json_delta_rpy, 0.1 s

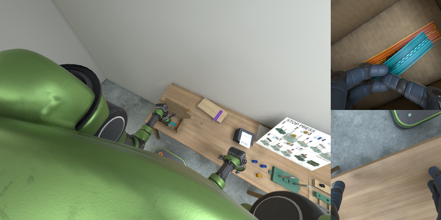R 308 -393 47, 0 -2 -100, 31 95 -2, 126, tips 0 -75 146, 12 74 147, -12 74 146. L 403 177 18, 20 -1 -98, -60 -79 -12, 0, tips 0 3 129, 12 -6 132, -12 -2 130. Base. Camera 87 29 981, 38 21 -90, 48 -88 0

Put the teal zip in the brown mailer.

{"left": {"position": {"x": -0.7, "y": 0.3, "z": -0.8}}}
